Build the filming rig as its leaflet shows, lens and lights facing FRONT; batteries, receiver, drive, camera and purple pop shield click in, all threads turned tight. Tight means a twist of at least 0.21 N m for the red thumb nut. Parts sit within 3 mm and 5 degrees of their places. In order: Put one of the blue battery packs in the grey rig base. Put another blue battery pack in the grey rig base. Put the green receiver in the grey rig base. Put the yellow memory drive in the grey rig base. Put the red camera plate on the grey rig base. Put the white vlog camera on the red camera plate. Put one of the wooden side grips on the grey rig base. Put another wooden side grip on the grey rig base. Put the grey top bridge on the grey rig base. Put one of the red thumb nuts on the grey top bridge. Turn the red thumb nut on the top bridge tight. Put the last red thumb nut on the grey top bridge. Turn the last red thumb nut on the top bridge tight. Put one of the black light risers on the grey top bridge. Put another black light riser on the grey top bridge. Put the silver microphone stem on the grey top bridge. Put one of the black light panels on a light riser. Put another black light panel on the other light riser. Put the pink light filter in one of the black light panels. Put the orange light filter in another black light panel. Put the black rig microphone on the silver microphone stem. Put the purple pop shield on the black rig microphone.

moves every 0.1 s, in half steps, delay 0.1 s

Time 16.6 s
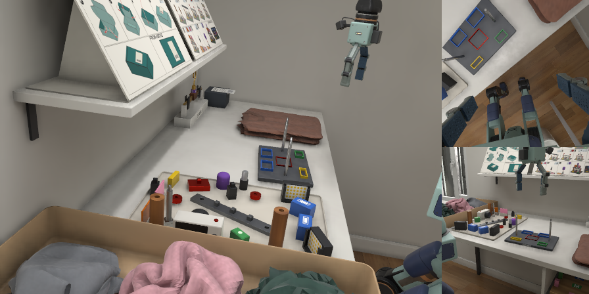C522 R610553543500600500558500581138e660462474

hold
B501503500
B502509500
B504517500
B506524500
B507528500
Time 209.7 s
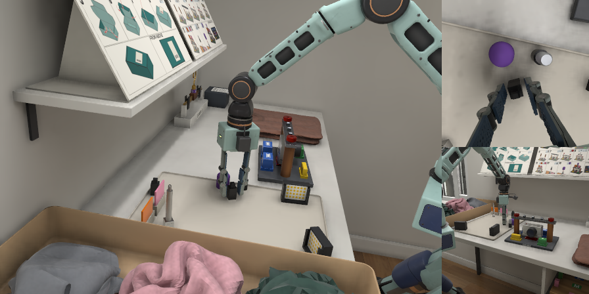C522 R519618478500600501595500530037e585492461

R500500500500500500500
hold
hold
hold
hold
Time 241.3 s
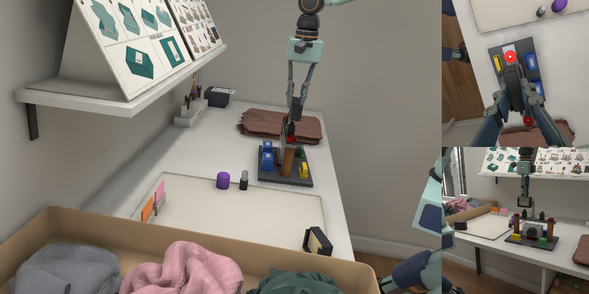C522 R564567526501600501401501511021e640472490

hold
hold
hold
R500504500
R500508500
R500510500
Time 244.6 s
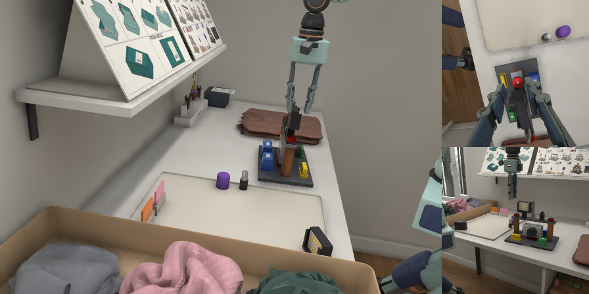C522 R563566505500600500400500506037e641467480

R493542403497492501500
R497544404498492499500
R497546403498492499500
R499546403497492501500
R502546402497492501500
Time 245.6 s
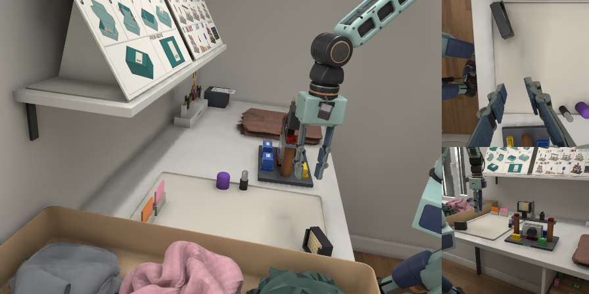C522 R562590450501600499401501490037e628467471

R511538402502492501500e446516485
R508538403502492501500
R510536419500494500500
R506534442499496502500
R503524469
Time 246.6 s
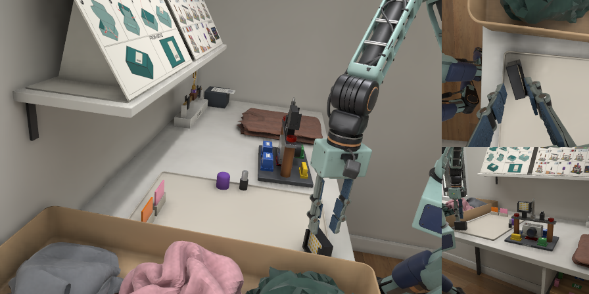C522 R565604420500600501402500482037e610473463

R498516499
R498526499501498498500
R498534499
R498534499500500500500
R501528498
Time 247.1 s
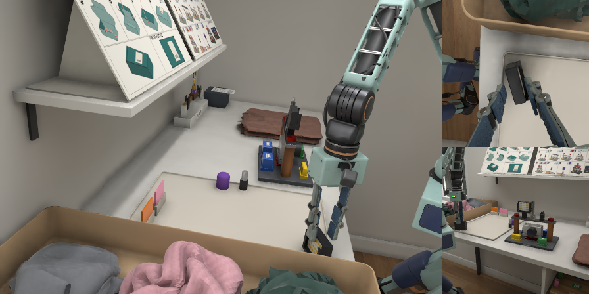C522 R565610420501600501402501481037e605475463

R500516500
R501506503
hold
hold
R501500498500500500473
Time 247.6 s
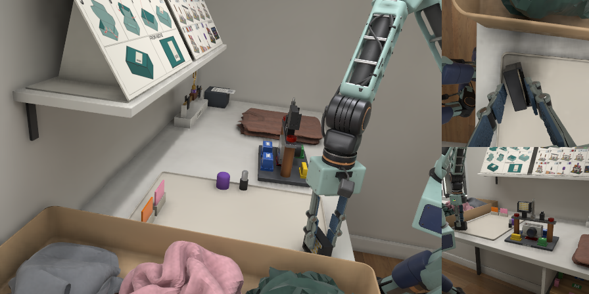C522 R565614420501600501402501481037e602477462

hold
R500500500
hold
hold
hold
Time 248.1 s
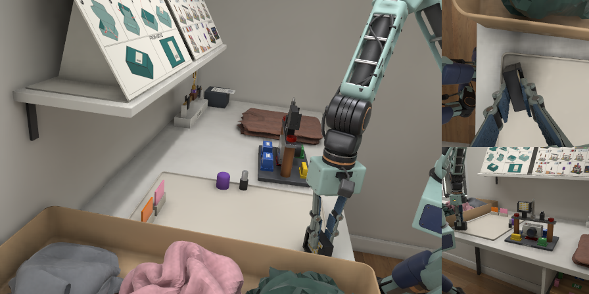C522 R565614420501600501402501481022e602477462

hold
hold
R500496500
R499478502500502500500
R499460508500506500500
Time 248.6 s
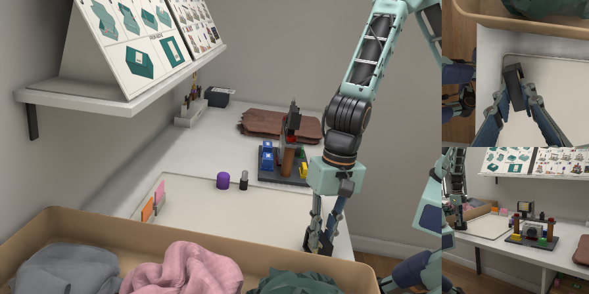C522 R565613420501600501402501481021e603477462

R497450527502520501500
R493448550502536501500
R492452562502548501500
R491456568503552499500
R491458570503554499500
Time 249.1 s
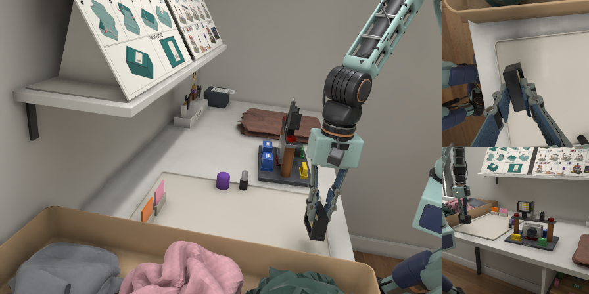C522 R564601429500600502400500507021e616470464

R491458570503554499500
R491458568503552499500
R493460569503552499500
R492460571503554499500
R493460569503552499500
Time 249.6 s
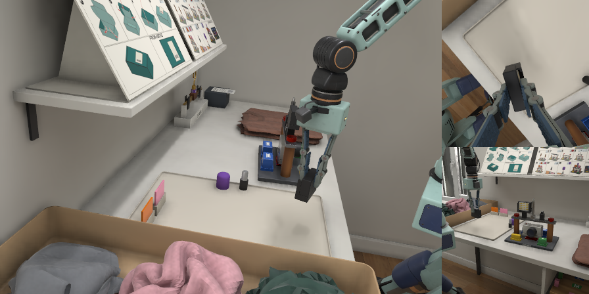C522 R561589449502600503417500555021e628465463

R493458569503552499500
R495460570501554498500
R496460568500552500500
R495460570502552501500
R498460569503552499500
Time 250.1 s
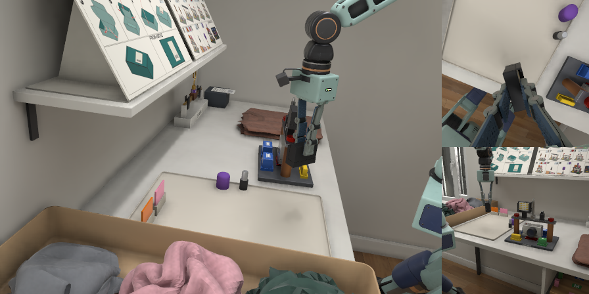C522 R560577468504600502455500589021e633463462

R498460569500554500500
R498462569500554500500
R500462570502552501500
R501462571502552501500
R501464571500554500500
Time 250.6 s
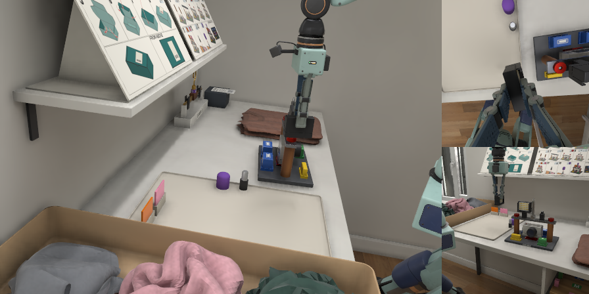C522 R559566487504600500505500600021e635463464

R501466571500554500500
R501468571502552501500
R504470570504552502500
R506472570502552501500
R507474573502554501500
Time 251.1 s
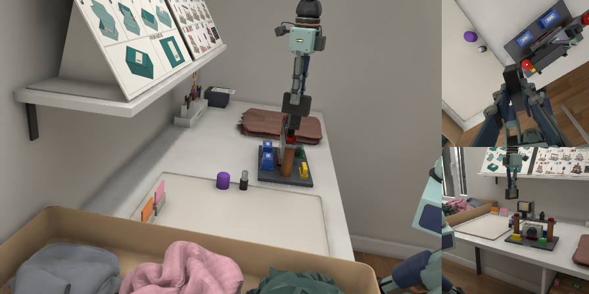C522 R560557507503600499553499585021e634465469

R507476573502552501500
R509478572502552501500e496510529
R509482572504552502500e498510530
R511486573504554502500
R512488571502554501500
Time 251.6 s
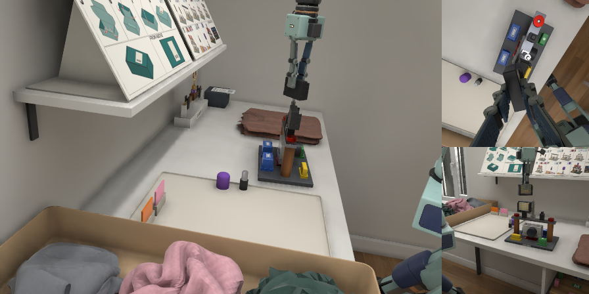C522 R562550527501600499588499548021e632467476

R514494572502554501500
R514502572502552501500
R514516563502546501500
R512532551502538501500
R508554530503522499500
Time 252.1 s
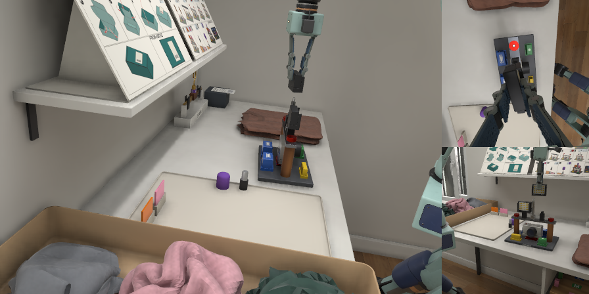C522 R566550547500600500600500499021e628472485

R503570512503508499500
R499568502502502501500
R500550500
R501526498500500500500
R501508498
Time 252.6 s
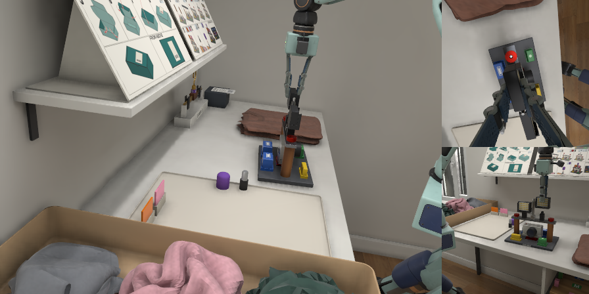C522 R567566551500600501599500489021e626475489

hold
hold
hold
R500504500499500502500
R502508501
R502510501499500502500
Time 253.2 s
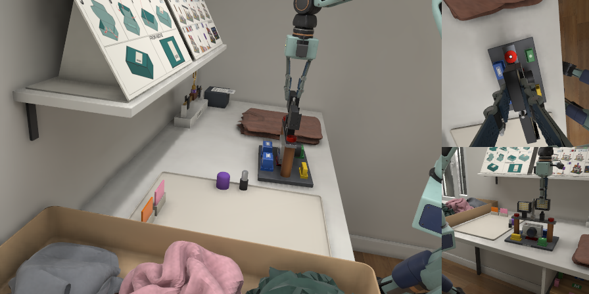C522 R567568551500600501599500489021e626475489

R500510500
R500510500
R500510500
R500512500
R500512500
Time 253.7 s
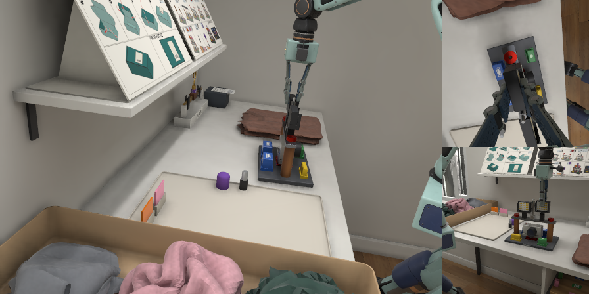C522 R567571551499600500599501489021e626475490

R500510500
R500508500
R500506500
R500502500
hold
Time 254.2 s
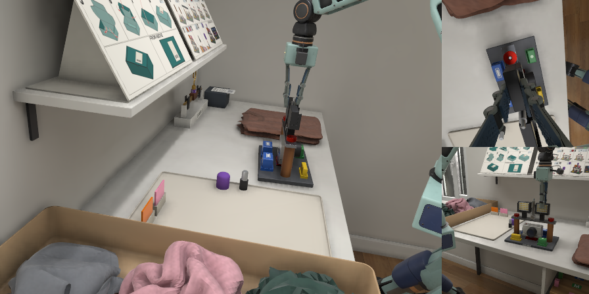C522 R567573551499600500599501489021e625476490

hold
R500502500500500500540
R500502500500500500540
R500500500500500500540
R500498500500500500540
R500500500500500500531
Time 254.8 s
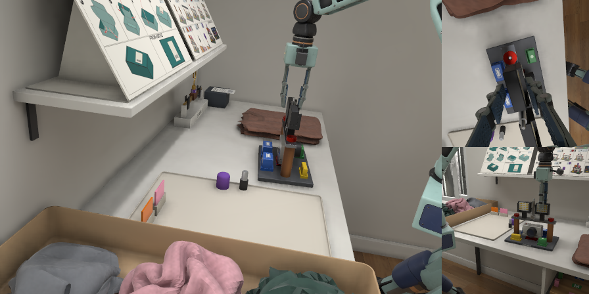C522 R567574551499600500599501489047e625476490

R500500500
hold
hold
hold
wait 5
R498488499
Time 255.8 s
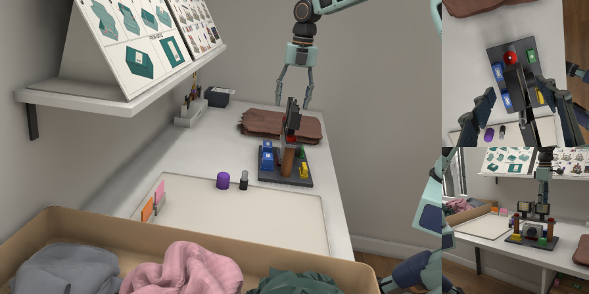C522 R567574551499600500599501489078e625476490

R495466496500498500500
R487446481503492499500
R471438461504482500500
R456444441509474500500
R447464428509470500500
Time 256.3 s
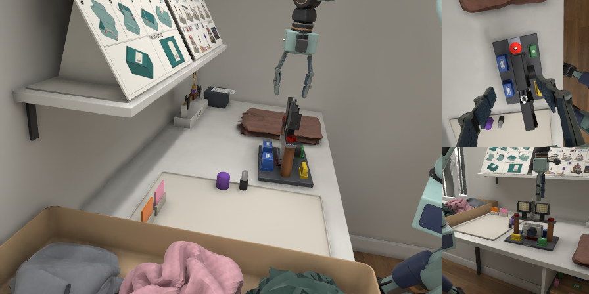C522 R563562545499600503600501498077e626473486

R438484422509466500500
R434500422511466500500
R432514422510466502500
R433524424508466501500e486502487
R431532428507466503500
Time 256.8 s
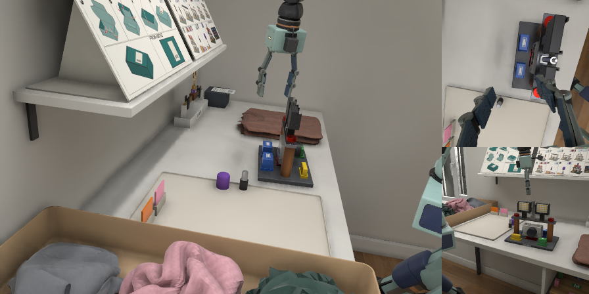C522 R545560523496599512595500530077e624470475

R432536432506468505500
R432540430506468505500
R432542430508468506500
R435544434508468506500
R436544432506468505500
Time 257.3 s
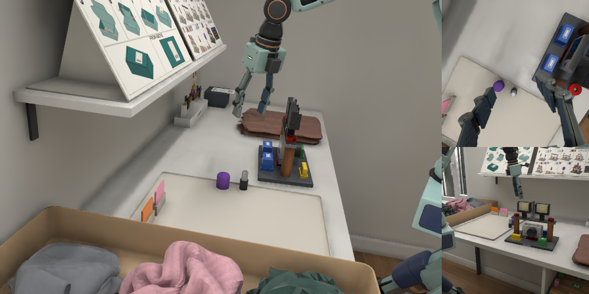C522 R527571504488598517582500558077e616472473

R433546433505468504500
R433546433506468507500
R434544436506470507500
R434542436504470506500
R431544434504468506500e453534501
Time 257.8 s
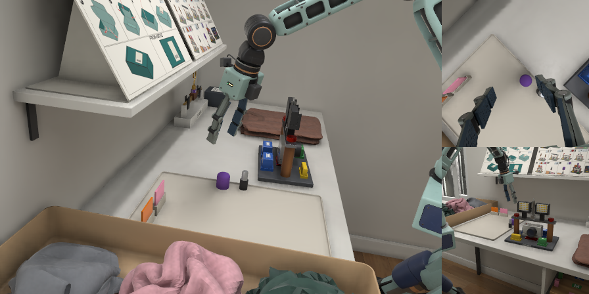C522 R508584486478596518561499579077e604478471

R431542434503468508500
R428536435501470507500
R426534436502468505500
R426532436500468504500
R428530440500470504500
